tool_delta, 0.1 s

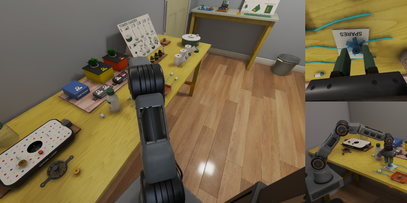R -89 538 637, 1 100 1, -50 1 -87, 28. Base. Camera 588, 0 69 72, 100 0 0

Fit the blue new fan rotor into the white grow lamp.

R499500502500500500500 B500500500
